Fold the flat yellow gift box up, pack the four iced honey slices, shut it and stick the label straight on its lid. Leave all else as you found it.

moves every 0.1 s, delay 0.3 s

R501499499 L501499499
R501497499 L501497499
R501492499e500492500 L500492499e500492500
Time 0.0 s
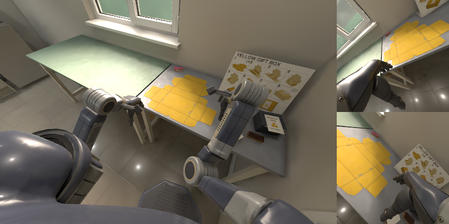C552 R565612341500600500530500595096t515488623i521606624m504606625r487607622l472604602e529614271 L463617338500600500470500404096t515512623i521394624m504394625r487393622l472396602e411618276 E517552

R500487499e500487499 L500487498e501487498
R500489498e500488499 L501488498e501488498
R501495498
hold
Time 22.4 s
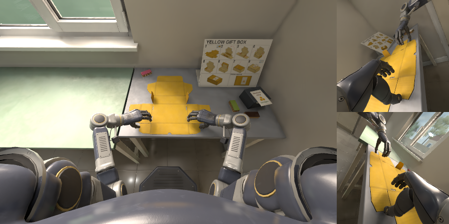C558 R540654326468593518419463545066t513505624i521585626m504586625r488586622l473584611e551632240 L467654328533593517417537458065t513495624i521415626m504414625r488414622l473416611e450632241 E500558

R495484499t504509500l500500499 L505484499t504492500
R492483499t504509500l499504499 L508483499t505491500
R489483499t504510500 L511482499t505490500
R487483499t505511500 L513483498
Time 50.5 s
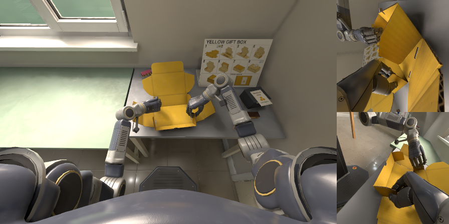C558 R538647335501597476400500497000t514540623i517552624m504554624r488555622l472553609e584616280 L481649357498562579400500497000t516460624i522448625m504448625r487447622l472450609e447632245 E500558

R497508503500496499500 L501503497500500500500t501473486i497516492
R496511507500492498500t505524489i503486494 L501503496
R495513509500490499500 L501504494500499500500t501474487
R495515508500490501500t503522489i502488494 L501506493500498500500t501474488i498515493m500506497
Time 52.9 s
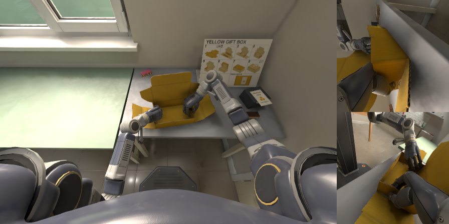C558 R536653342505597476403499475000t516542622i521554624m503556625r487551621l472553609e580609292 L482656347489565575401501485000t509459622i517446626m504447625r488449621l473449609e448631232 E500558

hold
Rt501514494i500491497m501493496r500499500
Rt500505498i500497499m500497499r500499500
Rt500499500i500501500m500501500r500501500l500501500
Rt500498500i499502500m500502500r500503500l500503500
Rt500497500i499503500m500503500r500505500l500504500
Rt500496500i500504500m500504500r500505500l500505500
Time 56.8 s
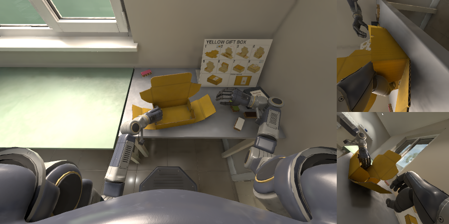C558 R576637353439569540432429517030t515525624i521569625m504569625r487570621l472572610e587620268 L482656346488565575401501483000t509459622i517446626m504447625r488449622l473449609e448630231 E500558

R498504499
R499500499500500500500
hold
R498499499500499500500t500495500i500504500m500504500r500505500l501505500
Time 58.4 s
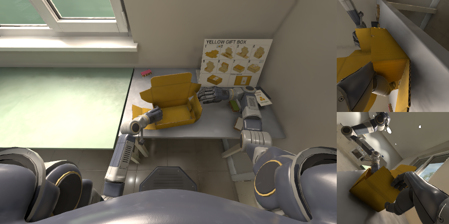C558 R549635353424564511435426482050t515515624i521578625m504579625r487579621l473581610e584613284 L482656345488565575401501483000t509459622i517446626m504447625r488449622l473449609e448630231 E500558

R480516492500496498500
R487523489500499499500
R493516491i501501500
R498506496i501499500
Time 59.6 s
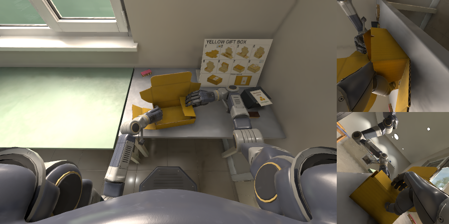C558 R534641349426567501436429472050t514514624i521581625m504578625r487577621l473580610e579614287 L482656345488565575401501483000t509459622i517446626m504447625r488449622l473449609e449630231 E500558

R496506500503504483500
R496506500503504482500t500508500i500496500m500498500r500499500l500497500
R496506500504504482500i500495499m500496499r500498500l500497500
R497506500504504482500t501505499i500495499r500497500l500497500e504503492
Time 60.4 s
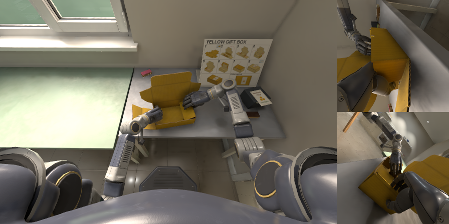C558 R534647350464592513409468476036t515523624i521575625m504572625r487571621l473573610e580618279 L482656346488565575401501483000t509459622i517446626m504447625r488449622l473449609e449630231 E500558

R500503500503503486500t500503500m500498500
R501502500502503489500t500503500m500498500r500498500l500498500
R501501500501502494500t500503500i500497500m500498500r500498500l500498500
R501501500501500498500t500503500m500497500r500498500l500497500
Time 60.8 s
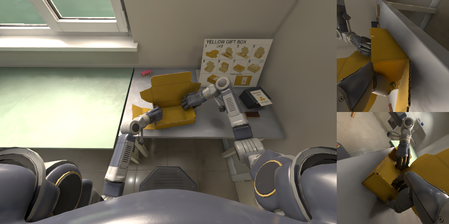C558 R534650351488597519402492480030t515526623i521572625m504570625r487568621l473570610e580619278 L482656346488565575401501483000t509459622i517446626m504447625r488449622l473449609e449630231 E500558

R500500500i500497500r500498500
R500500500500500500500t500502500i500497500m500497500r500498500l500498500
Rt500503500i500496500m500497500r500498500l500498500
R500500500t500505499i500496499m500496499r500498500 L500500500500500500500
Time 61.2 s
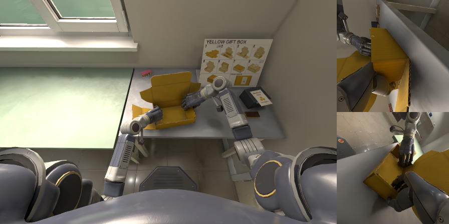C558 R535650351496598521402500482025t515529623i521570625m504568625r487566621l472567610e580619278 L482656346488565575401501483000t509459622i517446626m504447625r488449622l473449609e449630231 E500558

Rt500507499i500495499r500498500l500498500
Rt501508498i500494499m500495499r500498500l500498500 Lr500504498l501502499
Rt501509498i500494499r500499500
Rt501510497i500493498m500495499
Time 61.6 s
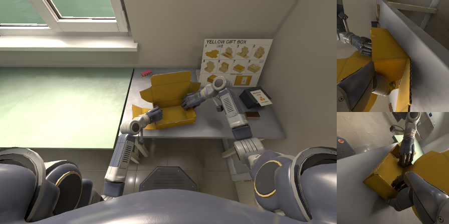C558 R535650351496598521402500482022t515530624i521568625m504566625r487564621l472565610e580619278 L482655346487565575401501483000t509459622i517446626m504447625r488449622l473449609e449630231 E500558

Rt501512497m500494499r500498500l500499500
Rt501513496i499493498
Rt501514496i499492498m500494498
Rt502515495r500497499l500499500
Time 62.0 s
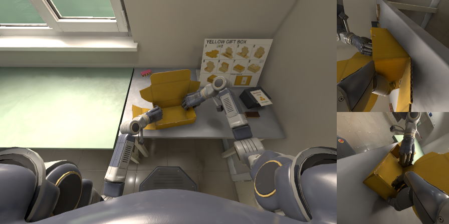C558 R535650351496598521402500482020t515531624i521567625m504566625r487563621l472563610e580619278 L482655346488565575401501483000t509459622i517446626m504447625r487449622l473449609e449630230 E500558

R500501499t502516495i500492498m501493498
Rt502517494i500491498
Rt502518494m500493497r501497499
Rt503519494i500490498m500492497 Lt507476489i503515493m501506496r501505498
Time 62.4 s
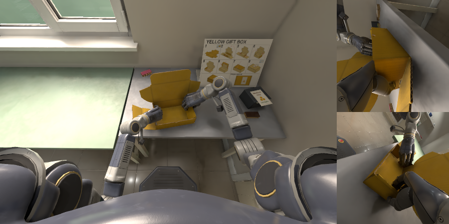C558 R535650351496598521402500482019t515532623i521566625m504565625r487562622l472562610e580619278 L482655346488565575401501483000t509459622i517446626m504447625r487449622l473449609e449630230 E500558

Rt503520493i500490497
hold
Rt503522492i499489497m500492497r500497499
hold
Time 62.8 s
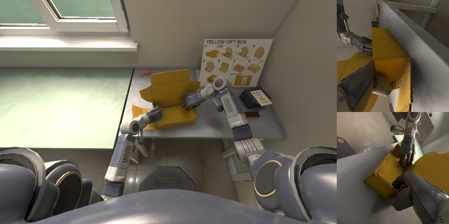C558 R535651351496598521402500482017t515533623i521565625m504564625r488562621l472562610e580619278 L482655346488565575401501483000t510459623i519446625m504447625r487449622l473449609e449630230 E500558

R499501498504500500500t503524491i499488497m500491497r500496499
R500502497510500502500t504525490i500488496m501491496
R500503497515501503500
R500504497516501503500t504526489i500487495m501491496r500496499 Lm500506497r501506497l502501499
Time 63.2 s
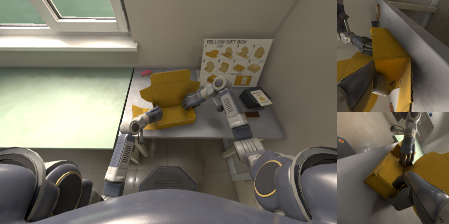C558 R535651351496598521402500482016t515533623i521565625m504564625r487561621l472562610e580619278 L482655346487564575401501483000t510459623i521446625m505447624r487449622l473449609e449630230 E500558

R500504497516500503500t504526488i499487495m500491496
R500505498516499503500
R500506498517500503500 Lt505475489i499516494m500505498l501500500
R500506498517500504500t505525490r501496499
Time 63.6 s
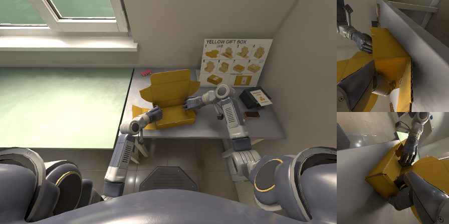C558 R535651351493591542402500482014t515535623i521563625m504562625r487560621l472562610e578624268 L482655346487564575401501483000t510459623i521446625m504447624r487449622l474449609e449630231 E500558

R500506499516500503500 L501504498
R500506500516500503500 Li495517492l499500500
R500506500513501502500
Li493518491r501506497l498499500
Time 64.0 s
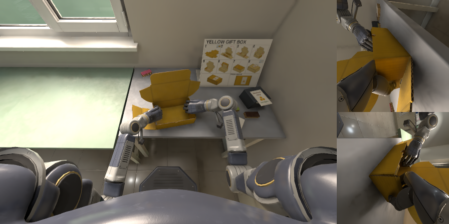C558 R536652351488577563402500482011t514536622i520563624m504561625r487559621l472562610e570630255 L481655346487564576401501483000t511460623i524447626m504448625r487450622l475448609e449630231 E500558

R500504501502500500500 Li491518490l498500500
Rt507523490i500489497 Li493517491r502506497
Li497515493
hold
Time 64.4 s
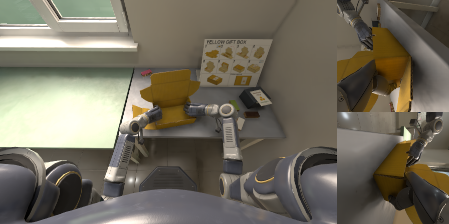C558 R536652351487567573402501482010t514537622i520562624m504561624r488559622l472562610e562632248 L482655346487564576402501483000t511461623i524449625m504449624r487450621l474448609e449630231 E500558

Lt506473488i496516492r500505497l500501500
Lt505472487i492518490
Li495517491m500503498
Li500513494r501506497
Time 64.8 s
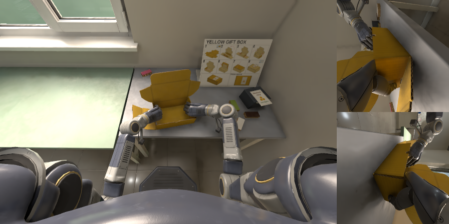C558 R536652351487566574402501482010t514537622i521562624m504561624r488559622l472562610e562632248 L481655346487564576402501483000t511462624i527449625m504449624r489450621l472448609e449630231 E500558

hold
hold
Li498516493l501501500
hold
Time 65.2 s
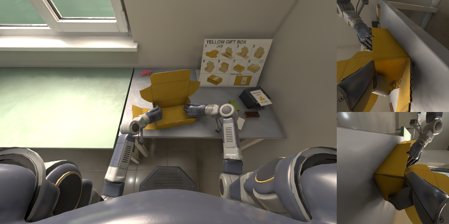C558 R536652351487566574402500482010t514537622i521562624m504561624r488559622l472562610e562632248 L482655346487565575401501483000t509460623i521447625m504448624r487450621l472449609e449630231 E500558

hold
Rt508523490r500496498 Li502512495m501505498r502507497l501502499
hold
hold
Li501514494r501506497l501501500
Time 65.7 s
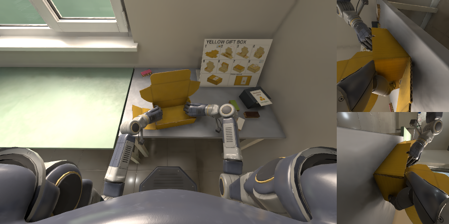C558 R536652351487566574402500482010t514537622i521562624m504561624r488559621l472562610e562632248 L482655346488565575401501483000t509460623i517447625m504447624r487450621l473449609e449630231 E500558

hold
Li500515494m500504498
Li499516493
hold
Li497517492
Li496518491
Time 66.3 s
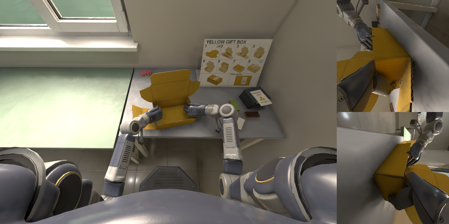C558 R536652351487566574402501482010t515537622i521562624m504561624r487558621l472562610e562632248 L482655346487564575401501483000t510460623i522447626m504448625r488450621l473449609e449631231 E500558

hold
Li498516493
Li502512495
Rt508523490m500492496r501495498
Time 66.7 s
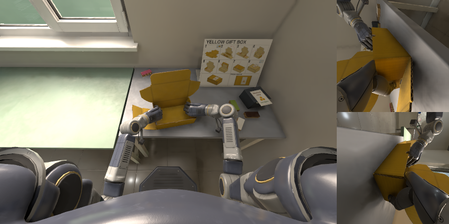C558 R536652351487566574402501482010t515537622i521562624m504561624r487558621l472562610e562632248 L482655346488564575401501483000t510460623i519447625m504448625r488450621l474449609e449630231 E500558

Lt506473487i500514494l501502499
R499502501 Li499516492
R499500501
R500500501
R500499501 Li496518492l501501499
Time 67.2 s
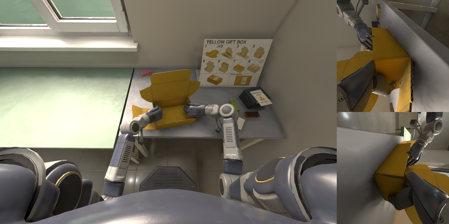C558 R536652351487566574402501482010t515537622i521562624m503561624r488558621l472562610e562632248 L482655346487564575401501483000t510460623i521447626m504448625r488450621l473449609e449631231 E500558

hold
hold
Rt507525489i499487497m501491497l500497500 Li500515494r501505497l501500500
hold
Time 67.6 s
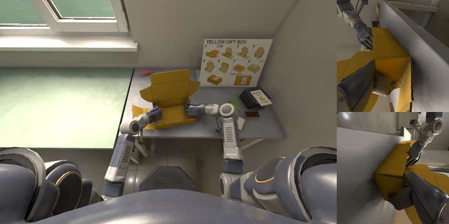C558 R536652351487567573402501482010t516537622i521562624m503560624r488558621l472562610e562631248 L482655346487564576401501483000t511460623i523447625m504448624r488450621l474449609e449630231 E500558

hold
Li498517492r500504498
hold
R500503500t506521492i500490497m500492497r500496498
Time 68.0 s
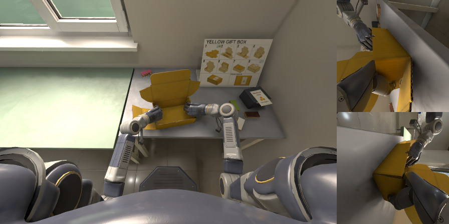C558 R536652351487567573402501482009t516537622i521562625m504560624r488558621l472560610e562631248 L482655346487565575401501483000t510460623i521446626m504447625r488449621l474448609e449630231 E500558

R500510502500500501500t505516494i500493497m500494497 Li500514494r501505497l500500499
R500516503t505514496i499494498m500495498r500497499
R500518503t506512496i499497499r500498499
R500517502499500500500t506510497i500500501m501497499 Li502513494r501505498l500499500
R500516502500499500500t501510496i500497499m501499500r500501501
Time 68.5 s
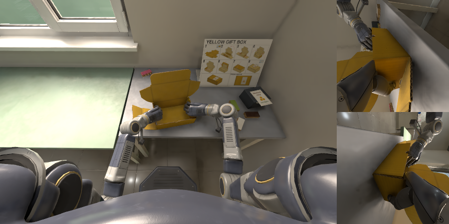C558 R536652351486566574402500481008t516536623i521560624m504559624r488557620l472559610e563631248 L482655346488565575401501483000t510459623i518447626m504447625r488449621l474448609e449630231 E500558

R500516502502499500500t500509497 Lt506474488i501515494r501504498
Ri500498499 Li499517493l499499500
Rt502508498r500499500
hold
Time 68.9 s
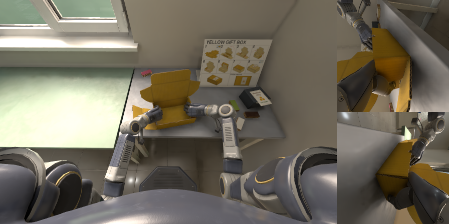C558 R537655352487567573402500482007t516536623i520558624m504557623r487557620l472559610e563631249 L482655346488565575401501483000t510459622i520446626m504447625r488449621l474447608e449631232 E500558

Ri501500500 Li502514494r500504498
Rt503509498i500499500m500498500l500499500
R500514502t503515495i500496499m500497500r500498499
R500515502505497502500t505524489i499490496m500494498r501497499 Li498518492
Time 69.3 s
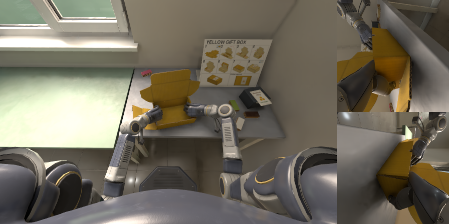C558 R537655352489568573401501483006t513536623i520558624m505558624r487558621l472559610e563632249 L482655346488565575401501483000t509459622i518446626m504447625r489448621l473446608e449631232 E500558

R500516502506497502500t505526488i499489496m500494497
R500517502t505527488m500493497l500499500 Li495520490
R500518502506497503500r500497499 Lt503472487i491520490
R500519502507497503500i500489496 Li493519491
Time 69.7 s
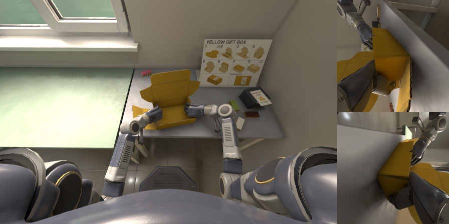C558 R537655352488568573401501483005t513537623i521556623m504557624r487557621l472558610e563632249 L482655346488564576401501483000t511459623i524447626m504447625r489449621l473446608e449631232 E500558

R502502502500500500500 L501501502500500500500t504472487i497516493
hold
Rl501499499 Li500515493
Li502513495
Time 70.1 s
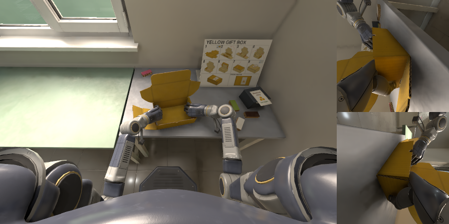C558 R537655352489567573401502484004t513537623i520556624m504557624r488557621l472557610e563632249 L482655346488564575402501483000t510460623i521448626m504448625r488449621l473446608e449631232 E500558

Li500515493
Li497518492
R500503499
Li500515493
